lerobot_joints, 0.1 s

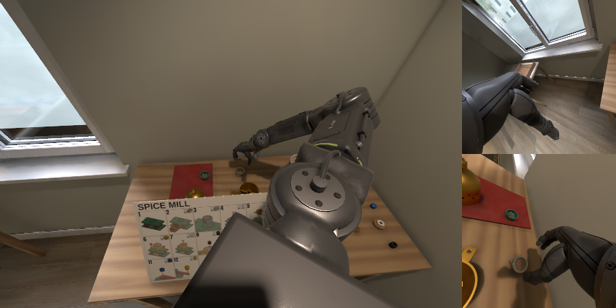R joints 89 99 -134 89 111 -9 -25, 342 -578 971, -1 -1 -100, 100 -7 0, 57, tips 13 4 104, 20 74 105, 5 74 105, -8 33 55, -18 32 50. L joints -11 134 32 119 105 -57 54, 463 225 1388, 0 0 -100, -100 0 0, 81, tips 13 10 103, 18 -89 104, 3 -90 105, -11 -90 102, -24 -88 86. Torso joints 913. Base. Head -59 46. Camera 94 -71 1585, 36 -60 -72, -85 -52 0
{"right_j1.pos": 89.0, "right_j2.pos": 98.6, "right_j3.pos": -133.6, "right_j4.pos": 89.1, "right_j5.pos": 111.4, "right_j6.pos": -9.3, "right_j7.pos": -25.2, "right_grip.pos": 71, "right_thumb_x.pos": 13.0, "right_thumb_y.pos": 4.5, "right_thumb_z.pos": 104.4, "right_index_x.pos": 19.8, "right_index_y.pos": 74.0, "right_index_z.pos": 105.3, "right_middle_x.pos": 5.2, "right_middle_y.pos": 73.8, "right_middle_z.pos": 105.1, "right_ring_x.pos": -8.3, "right_ring_y.pos": 33.4, "right_ring_z.pos": 55.4, "right_little_x.pos": -18.0, "right_little_y.pos": 32.4, "right_little_z.pos": 49.7, "left_j1.pos": -11.3, "left_j2.pos": 133.5, "left_j3.pos": 32.2, "left_j4.pos": 119.2, "left_j5.pos": 105.0, "left_j6.pos": -56.7, "left_j7.pos": 53.9, "left_grip.pos": 100, "left_thumb_x.pos": 12.7, "left_thumb_y.pos": 10.4, "left_thumb_z.pos": 103.3, "left_index_x.pos": 17.8, "left_index_y.pos": -89.1, "left_index_z.pos": 104.2, "left_middle_x.pos": 3.3, "left_middle_y.pos": -89.6, "left_middle_z.pos": 105.2, "left_ring_x.pos": -10.6, "left_ring_y.pos": -90.1, "left_ring_z.pos": 102.1, "left_little_x.pos": -23.7, "left_little_y.pos": -87.9, "left_little_z.pos": 85.7, "t1.pos": 912.6, "forward.pos": 0.0, "left.pos": 0.0, "turn_left.pos": 0.0, "pan.pos": -58.6, "tilt.pos": 45.6}

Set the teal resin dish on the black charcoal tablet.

{"right_j1.pos": 83.8, "right_j2.pos": 86.5, "right_j3.pos": -131.1, "right_j4.pos": 87.8, "right_j5.pos": 79.5, "right_j6.pos": -6.0, "right_j7.pos": 14.5, "right_grip.pos": 71, "right_thumb_x.pos": 13.1, "right_thumb_y.pos": 4.5, "right_thumb_z.pos": 104.5, "right_index_x.pos": 19.8, "right_index_y.pos": 74.5, "right_index_z.pos": 105.2, "right_middle_x.pos": 5.2, "right_middle_y.pos": 73.7, "right_middle_z.pos": 105.1, "right_ring_x.pos": -8.3, "right_ring_y.pos": 33.4, "right_ring_z.pos": 55.6, "right_little_x.pos": -17.4, "right_little_y.pos": 32.8, "right_little_z.pos": 48.8, "left_j1.pos": -11.1, "left_j2.pos": 133.5, "left_j3.pos": 32.4, "left_j4.pos": 119.1, "left_j5.pos": 105.3, "left_j6.pos": -56.9, "left_j7.pos": 53.7, "left_grip.pos": 100, "left_thumb_x.pos": 12.7, "left_thumb_y.pos": 10.4, "left_thumb_z.pos": 103.3, "left_index_x.pos": 17.8, "left_index_y.pos": -89.1, "left_index_z.pos": 104.2, "left_middle_x.pos": 3.3, "left_middle_y.pos": -89.6, "left_middle_z.pos": 105.2, "left_ring_x.pos": -10.6, "left_ring_y.pos": -90.1, "left_ring_z.pos": 102.1, "left_little_x.pos": -23.7, "left_little_y.pos": -87.9, "left_little_z.pos": 85.7, "t1.pos": 911.2, "forward.pos": 0.1, "left.pos": 0.1, "turn_left.pos": 0.0, "pan.pos": -58.6, "tilt.pos": 45.6}
